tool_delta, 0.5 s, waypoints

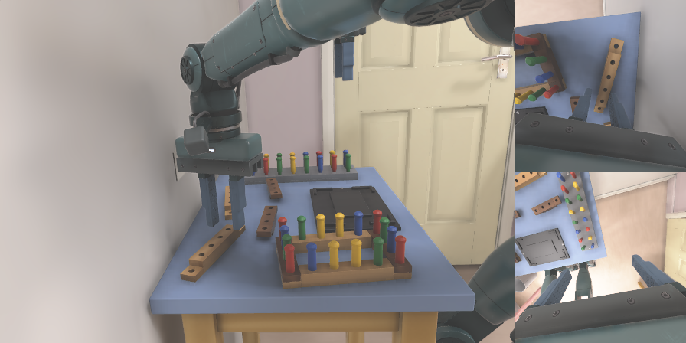R 185 42 839, 0 100 0, 7 0 100, 110. L -61 215 495, 0 100 0, -92 -1 39, 31. Base. Camera 1001, -2 29 96, 100 7 0

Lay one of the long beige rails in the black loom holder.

L509509516500500499500
